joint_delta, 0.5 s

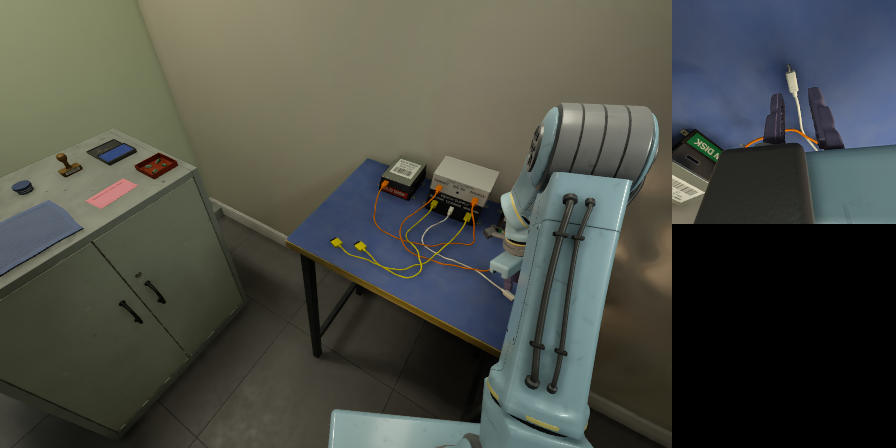R joints 10 41 -12 107 -26 52 118, 485 -197 56, -26 -21 -94, -62 78 0, 25. Torso joints 540. Base. Camera 21 192 679, 70 6 -71, 9 -100 0

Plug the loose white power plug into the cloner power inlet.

R501510498503506486509500
